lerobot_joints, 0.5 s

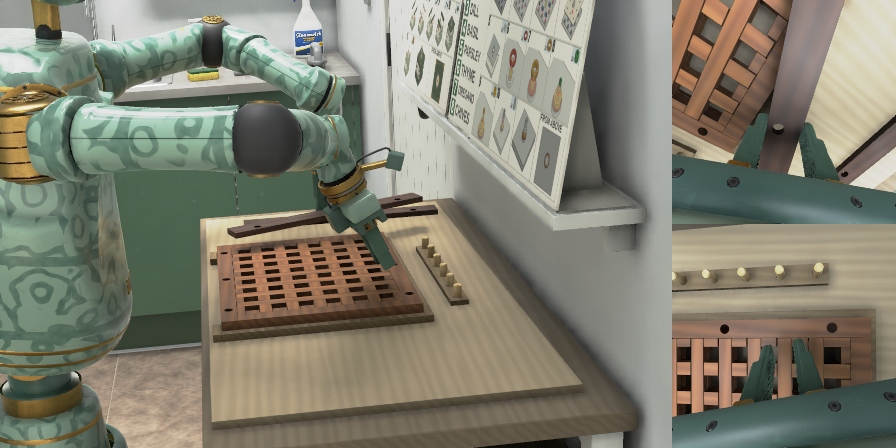R joints 100 28 -104 104 87 -80 95, 543 -80 79, 41 9 -91, 20 -98 -1, 22. L joints 107 43 -110 102 119 -89 -75, 494 219 78, 0 1 -100, -36 93 1, 36. Torso joints 304. Base. Camera 300 -1679 606, 10 95 -28, 99 -12 -5
{"right_j1.pos": 100.1, "right_j2.pos": 28.1, "right_j3.pos": -103.8, "right_j4.pos": 104.1, "right_j5.pos": 87.0, "right_j6.pos": -79.6, "right_j7.pos": 94.9, "right_grip.pos": 20, "left_j1.pos": 107.3, "left_j2.pos": 43.2, "left_j3.pos": -110.4, "left_j4.pos": 102.1, "left_j5.pos": 119.5, "left_j6.pos": -89.4, "left_j7.pos": -75.2, "left_grip.pos": 32, "t1.pos": 304.4, "forward.pos": 0.0, "left.pos": 0.0, "turn_left.pos": 0.0}

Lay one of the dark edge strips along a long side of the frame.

{"right_j1.pos": 95.3, "right_j2.pos": 24.1, "right_j3.pos": -97.1, "right_j4.pos": 73.2, "right_j5.pos": 99.4, "right_j6.pos": -74.2, "right_j7.pos": 51.9, "right_grip.pos": 20, "left_j1.pos": 108.1, "left_j2.pos": 25.0, "left_j3.pos": -112.4, "left_j4.pos": 88.9, "left_j5.pos": 124.2, "left_j6.pos": -85.9, "left_j7.pos": -43.0, "left_grip.pos": 23, "t1.pos": 304.5, "forward.pos": -0.1, "left.pos": 0.0, "turn_left.pos": 0.0}
